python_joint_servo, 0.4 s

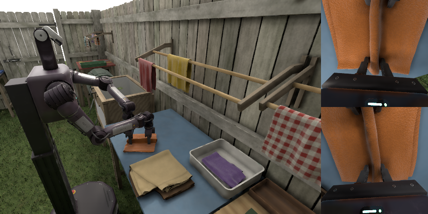R joints 21 -3 -9 71 -5 -92 -137, 554 -140 19, 0 0 -100, 49 87 0, 33. L joints 73 -5 -109 65 -67 -9 133, 433 -75 19, 1 0 -100, -48 -88 0, 34. Torso joints 807. Base. Camera 150 -1094 811, 42 79 -44, 88 -47 -1
right.servo_j([0.369, -0.059, -0.155, 1.235, -0.080, -1.608, -2.383])
right.gripper.move(0.033)
left.servo_j([1.273, -0.096, -1.901, 1.134, -1.173, -0.154, 2.316])
left.gripper.move(0.034)
torso.move(0.807)
base.move(0.000, 0.000, 0.000)

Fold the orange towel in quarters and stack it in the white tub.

right.servo_j([0.365, -0.058, -0.154, 1.233, -0.081, -1.598, -2.383])
right.gripper.move(0.030)
left.servo_j([1.271, -0.103, -1.905, 1.123, -1.178, -0.152, 2.313])
left.gripper.move(0.030)
